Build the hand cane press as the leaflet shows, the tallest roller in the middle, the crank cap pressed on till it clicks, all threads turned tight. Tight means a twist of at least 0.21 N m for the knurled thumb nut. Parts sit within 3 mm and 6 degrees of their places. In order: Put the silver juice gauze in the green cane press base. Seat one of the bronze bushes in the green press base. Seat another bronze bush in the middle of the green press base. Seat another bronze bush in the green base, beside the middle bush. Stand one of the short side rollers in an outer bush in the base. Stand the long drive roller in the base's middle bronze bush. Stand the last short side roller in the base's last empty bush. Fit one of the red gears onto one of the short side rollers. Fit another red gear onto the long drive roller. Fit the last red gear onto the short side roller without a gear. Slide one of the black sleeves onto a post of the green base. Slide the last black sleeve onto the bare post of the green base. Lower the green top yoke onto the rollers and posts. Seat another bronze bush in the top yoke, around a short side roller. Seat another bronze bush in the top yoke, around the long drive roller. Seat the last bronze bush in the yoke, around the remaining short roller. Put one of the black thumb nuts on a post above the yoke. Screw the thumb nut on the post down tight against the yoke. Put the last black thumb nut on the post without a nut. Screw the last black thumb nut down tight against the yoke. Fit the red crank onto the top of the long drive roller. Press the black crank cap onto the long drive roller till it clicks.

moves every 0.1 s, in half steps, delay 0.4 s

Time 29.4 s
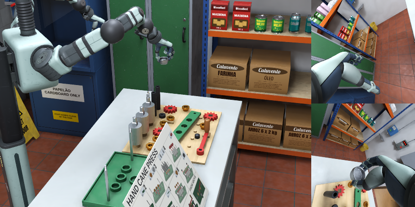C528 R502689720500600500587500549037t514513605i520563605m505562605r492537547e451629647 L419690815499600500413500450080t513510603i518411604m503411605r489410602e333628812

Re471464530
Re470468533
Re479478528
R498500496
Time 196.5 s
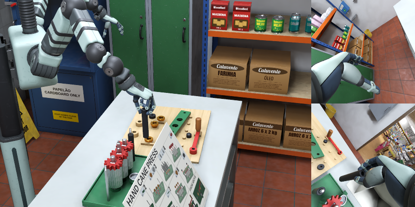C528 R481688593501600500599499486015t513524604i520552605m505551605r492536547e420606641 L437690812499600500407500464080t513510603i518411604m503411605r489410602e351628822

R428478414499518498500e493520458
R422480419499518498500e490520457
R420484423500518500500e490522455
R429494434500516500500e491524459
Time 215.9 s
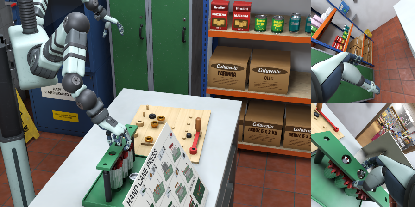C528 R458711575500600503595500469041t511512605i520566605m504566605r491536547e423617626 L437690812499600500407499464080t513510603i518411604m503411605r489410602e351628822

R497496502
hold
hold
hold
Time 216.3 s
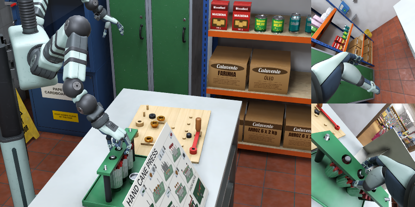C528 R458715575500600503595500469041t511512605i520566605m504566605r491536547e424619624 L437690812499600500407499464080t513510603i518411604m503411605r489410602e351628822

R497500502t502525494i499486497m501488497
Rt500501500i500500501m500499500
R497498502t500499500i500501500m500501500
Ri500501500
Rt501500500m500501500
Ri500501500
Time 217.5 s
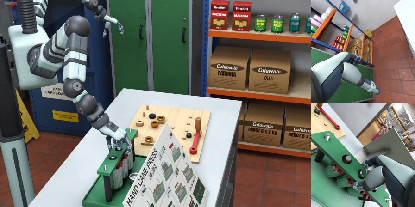C528 R458715576501600502595500469048t512509605i520569606m504569606r491536547e425619623 L437690812499600500407499464080t513510603i518411604m503411605r489410602e351628822

R502416516t500505500m501497500r500500502
R511428544i500495500m500495500e500462566
R522462571i500495500m500495500e515476575
R530500588500498500500t500501500i501500500m500499500e525490574
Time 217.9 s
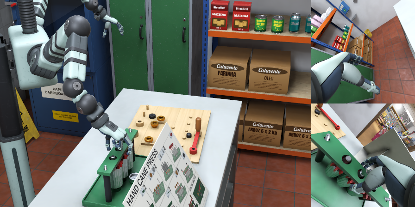C528 R458714576500600503595500469062t512502604i520577605m505577605r492533553e424618624 L437690812499600500407499464080t513510603i518411604m503411605r489410602e351628822

R533524596t500510500i500496500m500495500r500500499
R533532596500498500500t500501500i500499500m500499500r500501500
R532532594t500507500i500496500m500496500
R532532594500498500500t500497500i500499500m500501500r500500501
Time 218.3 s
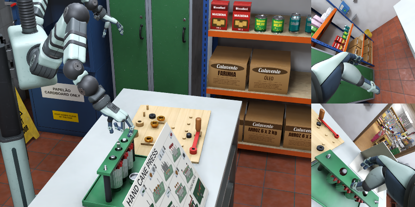C528 R461700584501600502595500469053t513507604i520572605m505573605r492533555e424611637 L436690812500600500407500464080t513510603i518411604m503411605r489410602e351628822

R532532597t500497500
R533532596500498500500i500501500m500501500
R533532596498498501500
R532532594
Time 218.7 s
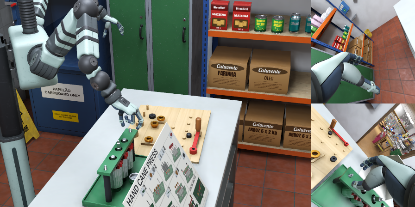C528 R469706604501600502595500470046t513511604i520570605m505570605r492534555e430611652 L437690812499600500407499464080t513510603i518411604m503411605r489410602e351628822

R532532594500498500500
R532532594e502540592
R532532594499498498500e494534580
R532532594e486516554
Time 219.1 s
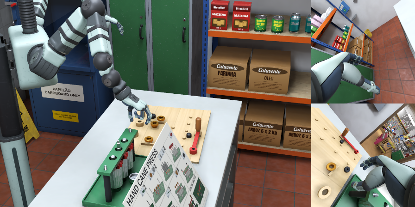C528 R476714625500600501596500472049t512509604i520570605m505570605r492534556e434616670 L437690812499600500407500464080t513510603i518411604m503411605r489410602e351628822

R535532594500498500500e485504529
R534530593500496500500e492502516
R534532593e500506507
R534532593e508510501
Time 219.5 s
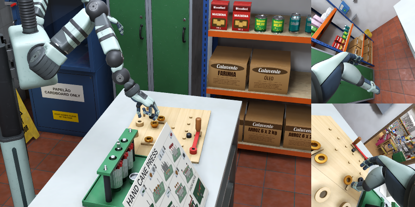C528 R483721645500600501596500473049t512509604i520570605m505570605r492534556e434623688 L436690812499600500407500464080t513510603i518411604m503411605r489410602e351628822

R532536584500498500500e516518495
R527540570e525528496
R517534545e521528504
R506516518e509516505
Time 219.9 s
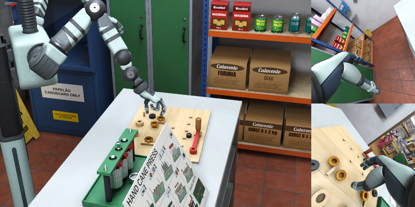C528 R491728666500600501597500475049t512509604i520570605m505570605r492534556e432623692 L436690813500600500407500464080t513510603i518411604m503411605r489410602e350628822

Re504508502
R496498498
R498498497
hold
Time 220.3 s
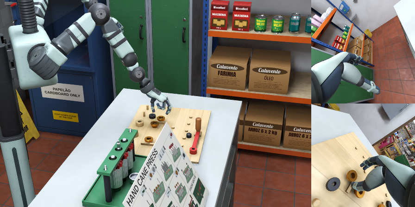C528 R497736681500600501597500475049t512509604i520570605m505570605r492534556e436628692 L437690813499600500407500464080t513510603i518411604m503411605r489410602e350628822

hold
R501500494
R501500492
hold
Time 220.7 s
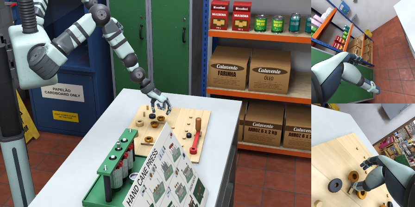C528 R497736682500600501597500476049t512509604i520570605m505570605r492534556e436628693 L436690813500600500407500464080t513510603i518411604m503411605r489410602e350628822

R498500497
hold
hold
R497516500499500498500
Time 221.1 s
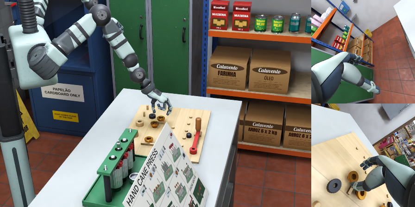C528 R497736681500600501597500476049t512509604i520570605m505570605r492534556e436628692 L436690813499600500407499464080t513510603i518411604m503411605r489410602e350628822

R496530498
R496534498
R499526498
R499516498
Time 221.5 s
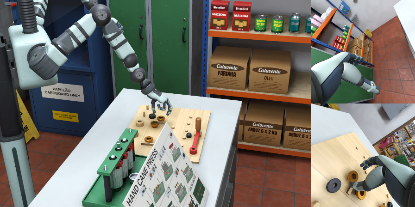C528 R497737681500600501597500476049t512509604i520570605m505570605r492534556e436628692 L436690813499600500407500464080t513510603i518411604m503411605r489410602e350628822

R498504497500498500500
hold
R499498498500500500500t500502500i500498500m500498500
Rt500505500i500495500m500495500
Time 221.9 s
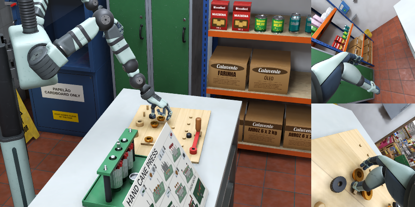C528 R497743681500600500597500476049t512509604i520570605m505570605r492534556e439633693 L437690813499600500407499464080t513510603i518411604m503411605r489410602e350628822

R499500498m500495500
Rt500505500i500495500m500495500
Rt500504500i500495500m500495500
Rt500504500i500495500m500495500
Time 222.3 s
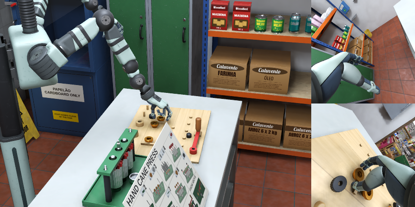C528 R497744681500600500597500476048t512509604i520569605m505569605r492534556e439634693 L436690813499600500407500464080t513510603i518411604m503411605r489410602e350628822

Rt500504500i500495500m500495500
Rt500504500i500495500m500495500
Rt500499500i500497500m500499500
Rt500506499m500497499r500500499
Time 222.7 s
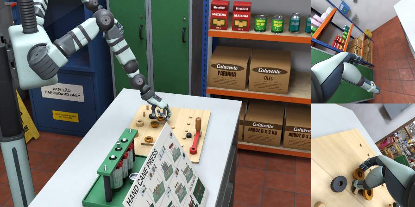C528 R497744681500600500597500476036t513515605i520563605m505563605r492534556e439634693 L436690813499600500407499464080t513510603i518411604m503411605r489410602e350628822

Rt501513497i499495499m500495498r500500497
Rt502519495i499493498m500492497
Ri499492498
Rt501518496i499491498m500491497r500500498
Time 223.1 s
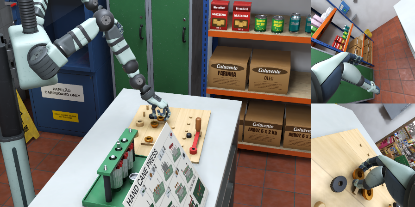C528 R497744681500600500597500476032t513515605i520560606m505560606r492534556e439634693 L436690813499600500407500464080t513510603i518411604m503411605r489410602e350628822

Rt501514497i499492498r500500498
Rt500512498i499493498m500493498r500500498
Rr500500498
Ri499494499r500500498
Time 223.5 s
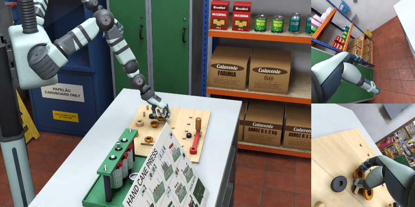C528 R497744681500600500597500476029t513518604i520559605m505560605r492534553e439634693 L436690813499600500407500464080t513510603i518411604m503411605r489410602e350628822

Rt501513497r500500498
hold
R497498500r500501498
hold
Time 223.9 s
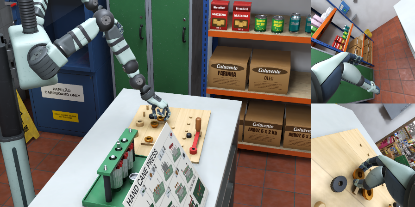C528 R497744681500600500597500476029t512517604i520559605m506559605r492534551e439634693 L436690813499600500407500464080t513510603i518411604m503411605r489410602e350628822

hold
hold
R499454498t502513498r500501499
R498412494
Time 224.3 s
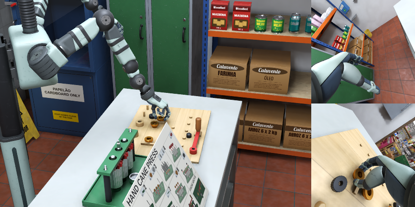C528 R497744681500600500597500476029t512517604i520559605m506560605r492534548e439634693 L436690813499600500407500464080t513510603i518411604m503411605r489410602e350628822

R490396477500502500500t502514497m499493498
R479406456t501516496i499493498
R473426432500504500500t501517496i499492498m499492497
R470446412500506500500t501518496i499491498m500491497
R464462401500508500500
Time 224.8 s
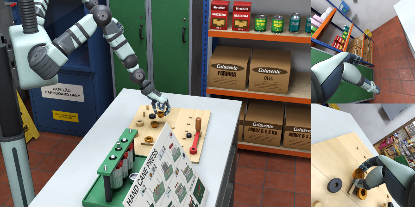C528 R497735681501600500597499476029t513517604i520559605m506559605r492536547e435627692 L437690813499600500407499464080t513510603i518411604m503411605r489410602e350628822

R462468398500508500500
R461470397500508500500
R461470397500508500500
R461472397498508501500
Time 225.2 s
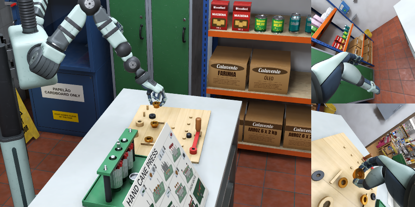C528 R492719668501600499596499473029t513518604i520559605m505559605r492536547e427613684 L436690813500600500407500464080t513510603i518411604m503411605r489410602e350628822

R461472397498508501500
R461472397500508500500e472482438
R459472398499508498500e481490462
R459472398499508498500e496498485
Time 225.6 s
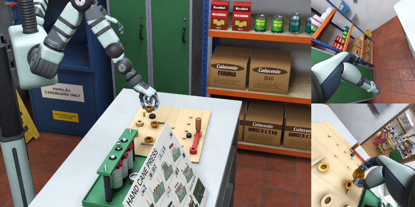C528 R484712646501600500595499467029t513518604i520559605m505559605r492536547e423606669 L436690812499600500407499464080t513510603i518411604m503411605r489410602e351628822

R460470399498508501500e510506493
R462470398498508501500e517510489
R462472398499508498500e520514480
R462476398499508498500e511512461
